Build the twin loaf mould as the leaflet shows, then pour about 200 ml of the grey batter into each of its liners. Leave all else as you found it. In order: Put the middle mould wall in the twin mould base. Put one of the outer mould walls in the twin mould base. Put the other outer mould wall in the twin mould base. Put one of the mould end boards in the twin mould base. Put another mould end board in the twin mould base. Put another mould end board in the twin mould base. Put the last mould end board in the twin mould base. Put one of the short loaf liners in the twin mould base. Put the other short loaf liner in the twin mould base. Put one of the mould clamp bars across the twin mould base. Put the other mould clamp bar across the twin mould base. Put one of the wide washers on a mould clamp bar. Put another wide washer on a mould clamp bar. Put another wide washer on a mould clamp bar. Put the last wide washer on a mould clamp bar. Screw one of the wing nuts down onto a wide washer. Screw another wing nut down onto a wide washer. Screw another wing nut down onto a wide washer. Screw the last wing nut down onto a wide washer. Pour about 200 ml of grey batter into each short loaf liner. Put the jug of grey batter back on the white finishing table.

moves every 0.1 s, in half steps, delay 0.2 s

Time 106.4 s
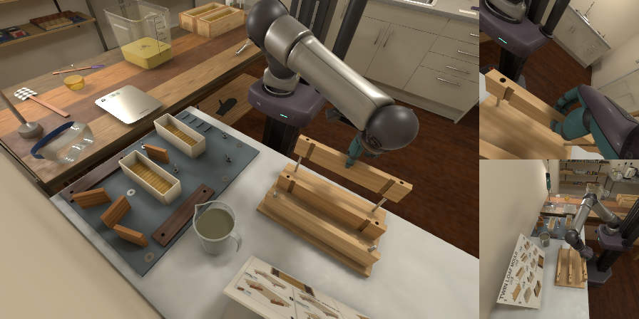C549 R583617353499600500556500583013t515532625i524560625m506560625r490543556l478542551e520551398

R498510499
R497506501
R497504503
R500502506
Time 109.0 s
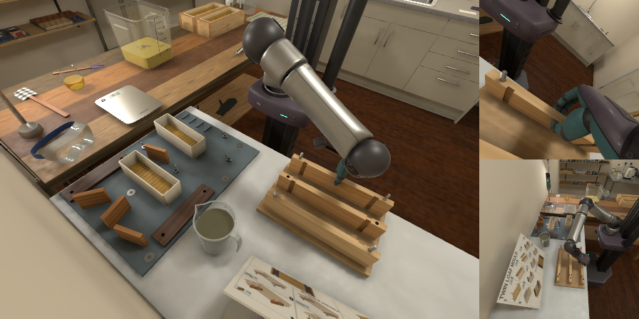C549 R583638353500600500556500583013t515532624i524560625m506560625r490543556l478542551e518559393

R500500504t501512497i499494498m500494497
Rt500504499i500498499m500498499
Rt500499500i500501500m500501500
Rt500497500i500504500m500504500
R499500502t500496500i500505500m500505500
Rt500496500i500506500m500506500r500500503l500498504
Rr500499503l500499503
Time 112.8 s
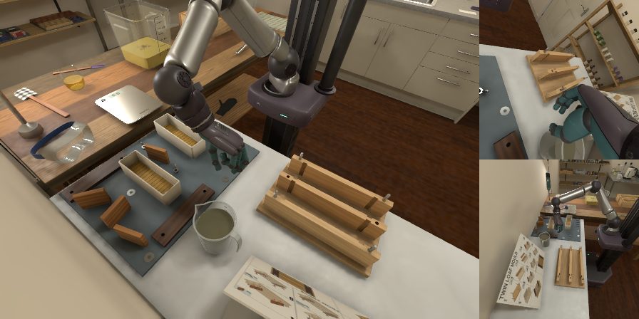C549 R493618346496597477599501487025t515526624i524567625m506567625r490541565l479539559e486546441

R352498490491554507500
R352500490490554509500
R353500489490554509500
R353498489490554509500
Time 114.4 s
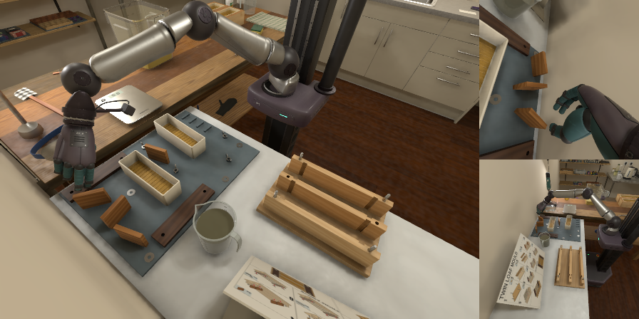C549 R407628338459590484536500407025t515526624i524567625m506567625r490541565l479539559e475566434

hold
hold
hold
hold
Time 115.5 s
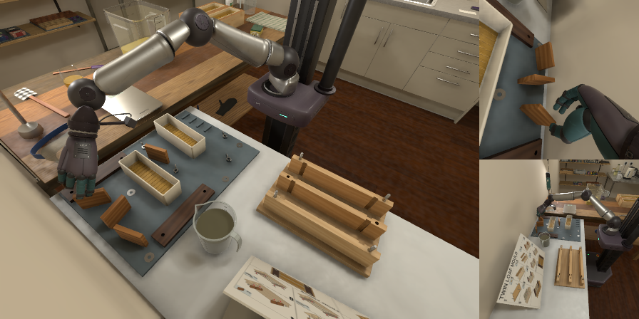C549 R406634338458589484535500406025t515526624i524567625m506567625r490541565l479539559e474568434

hold
R502512501t500501500i500499500m500499500
R502528501
R502544501500502500500
R502550501
R503538503
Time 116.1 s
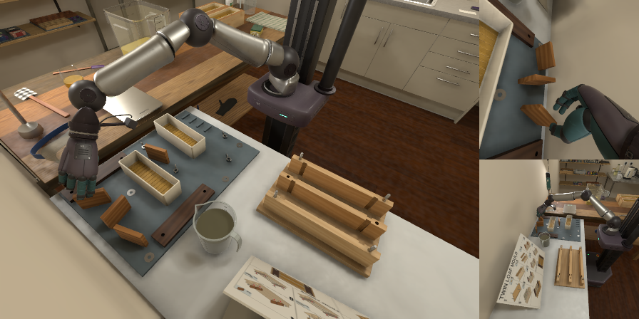C549 R406635338458589484535500406024t515527624i524566625m506566625r490541565l479539559e474568434

R503522503
hold
hold
hold
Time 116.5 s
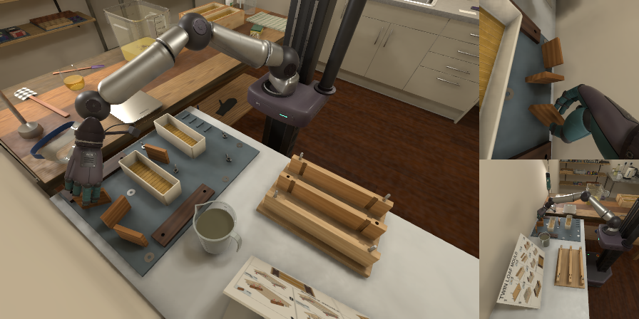C549 R406642338457589484534500406024t515527624i524566625m506566625r490541565l479539559e472571434

hold
R502498501t500505500i500496500m500496500
hold
Rt500505500i500496500m500496500
Rt500505500i500496500m500496500
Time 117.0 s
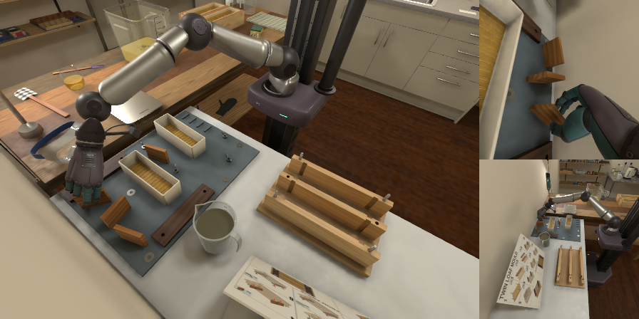C549 R406642338457589484534500406019t515530624i524564625m506564625r490541565l479539559e472571434

Rt500504500i500496500m500496500
Rt500505500i500496500m500496500
Rt500500499i500495500m500498500
Rt500505498i499499499m500498499
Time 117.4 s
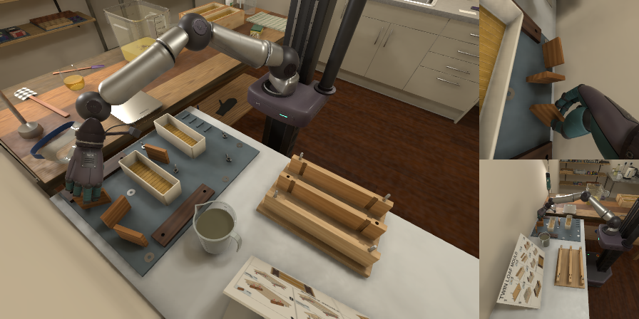C549 R406642338457589484534500406010t515535625i524559625m506559625r490541565l479539559e472571434

Rt501511496i499497498m500496498r500500498l500500498
Rt502516495i499496498m499495497r500500497
R502494501i499494498l501500497
R502486501t501513496m499494497r500500497
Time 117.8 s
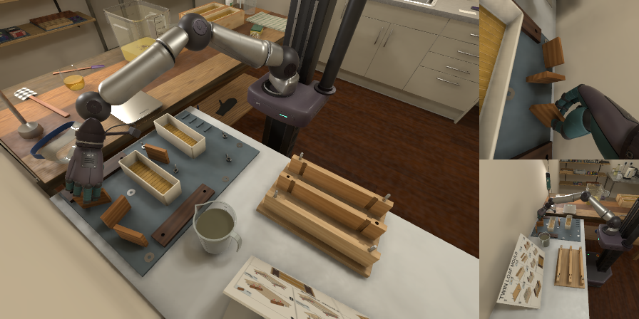C549 R406642338457589484534500406008t515536624i524559625m506559625r490541564l479539558e472571434

R502476501r500500497l501501497
R502468501
R502470501r500500497l500500498
R502478501l500500498
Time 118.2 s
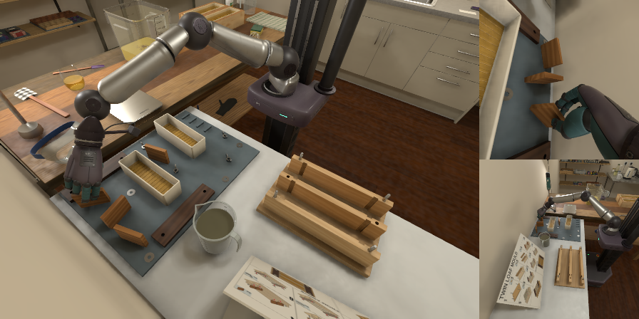C549 R406640338457589484534500406007t515537624i524559625m506559625r490541560l479540555e473570434

hold
Rr500501498l500501498
hold
hold
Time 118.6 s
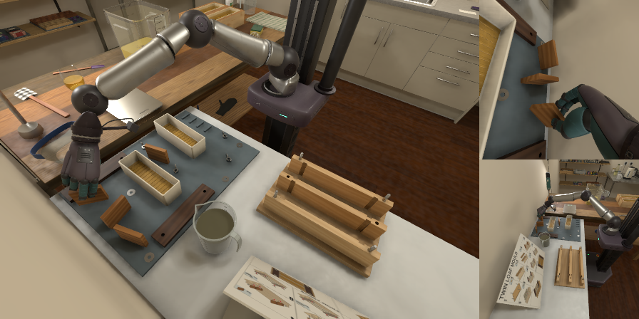C549 R406637338457589484534500406007t515537624i524559625m506559625r490541557l479540552e473569434

R501476503i499493498r499501499l500501499
R501450503
R501418503
R504400502
R502388501
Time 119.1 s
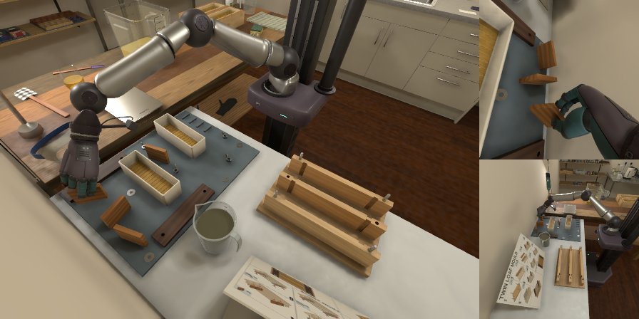C549 R406633338457589484534500406007t515537624i524559625m506559625r490542556l478542551e474567434

R504388502
R502400501
R504422502
R501450503
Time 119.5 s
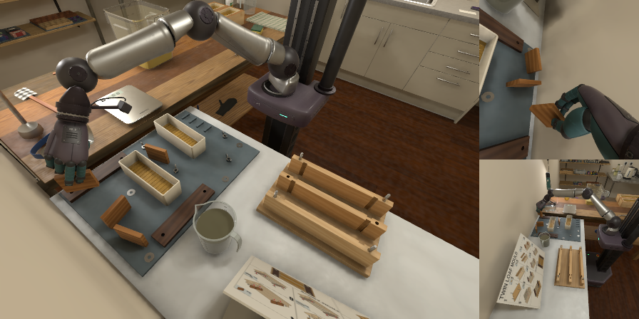C549 R406619338457589484534500406007t515537624i524559625m506559625r490542556l478542551e477562434

hold
R502488501
hold
hold
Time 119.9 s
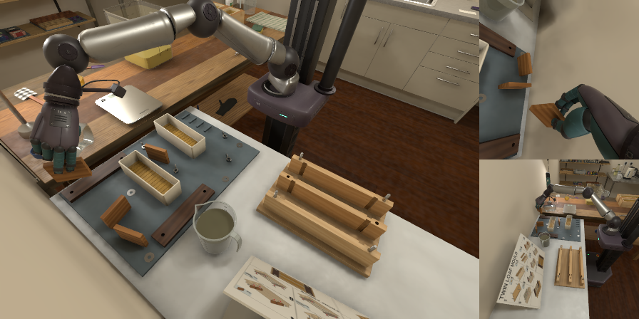C549 R406609338457589484534500406007t515537624i524559625m506559625r490542556l478542551e479560432

hold
hold
Re504498491
Re511492485
Re518488477
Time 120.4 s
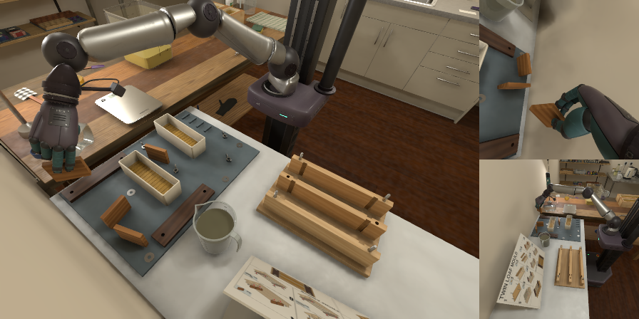C549 R406609338457589484534500406007t515537624i524559625m506559625r490542556l478542551e479560432

Re520488472
Re523488471
Re522490468
Re522492468
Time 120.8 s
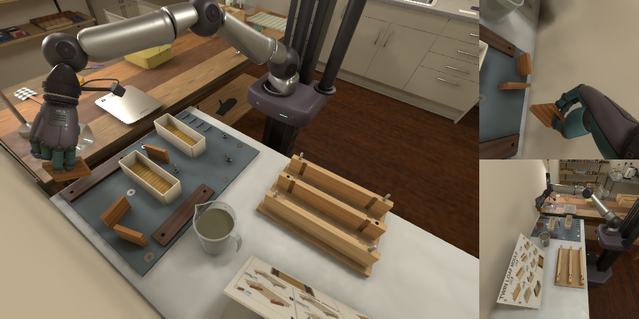C549 R406609338458589484534500406007t515537624i524559625m506559625r490542556l478542551e482558429

hold
hold
hold
hold
